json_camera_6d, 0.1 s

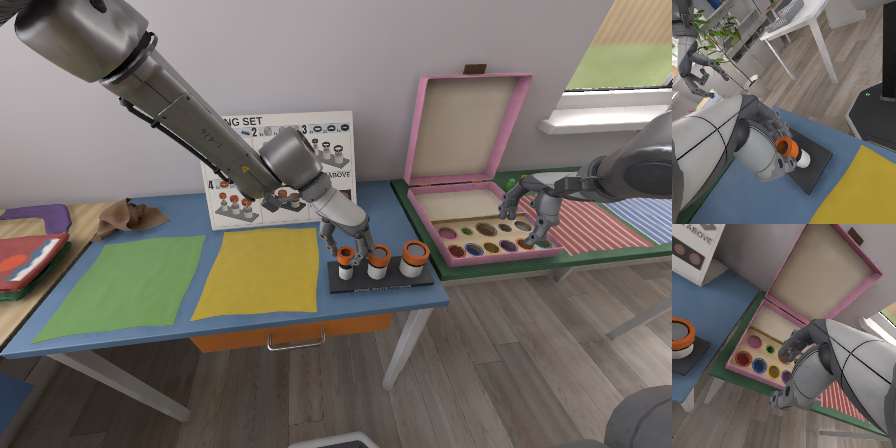R 361 4 490, 0 74 67, 3 -67 74, 60, tips 12 13 134, 26 89 135, 7 89 136, -11 44 71. L 20 65 528, 3 74 68, -93 -23 29, 29, tips 15 -28 133, 26 -71 135, 7 -75 135, -11 -46 60. Base. Head -8 42. Camera 1249, 0 -74 -67
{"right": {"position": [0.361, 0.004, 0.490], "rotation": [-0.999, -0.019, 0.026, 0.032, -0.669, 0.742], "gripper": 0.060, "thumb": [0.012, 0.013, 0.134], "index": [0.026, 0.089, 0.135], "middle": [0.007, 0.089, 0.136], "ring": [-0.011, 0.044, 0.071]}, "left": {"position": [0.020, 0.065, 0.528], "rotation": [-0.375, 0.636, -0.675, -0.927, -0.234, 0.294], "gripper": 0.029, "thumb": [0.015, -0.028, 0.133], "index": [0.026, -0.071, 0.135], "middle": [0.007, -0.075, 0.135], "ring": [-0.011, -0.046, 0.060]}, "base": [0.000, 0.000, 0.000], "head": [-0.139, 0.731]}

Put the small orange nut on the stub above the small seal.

{"right": {"position": [0.361, 0.004, 0.491], "rotation": [-0.999, -0.019, 0.026, 0.032, -0.669, 0.742], "gripper": 0.060, "thumb": [0.012, 0.012, 0.134], "index": [0.026, 0.089, 0.135], "middle": [0.007, 0.089, 0.136], "ring": [-0.011, 0.043, 0.071]}, "left": {"position": [0.019, 0.065, 0.530], "rotation": [-0.375, 0.623, -0.687, -0.927, -0.249, 0.281], "gripper": 0.028, "thumb": [0.015, -0.027, 0.133], "index": [0.025, -0.071, 0.135], "middle": [0.006, -0.075, 0.135], "ring": [-0.011, -0.046, 0.060]}, "base": [0.000, 0.000, 0.000], "head": [-0.136, 0.730]}
